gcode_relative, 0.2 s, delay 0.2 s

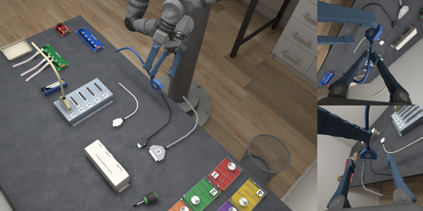R 523 -136 139, 90 -30 -32, -44 -64 -63, 105. L 540 -195 194, 36 -30 -88, 89 -16 42, 7. Camera 1351 -134 1073, -58 0 -82, -11 99 8

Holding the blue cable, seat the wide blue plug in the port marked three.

T1 G91 G1 X0.0 Y0.0 Z-0.1 A0.1 B-0.4 C0.1 S104.7
T2 G91 G1 X0.0 Y0.0 Z0.0 A0.0 B0.0 C0.0 S0.1
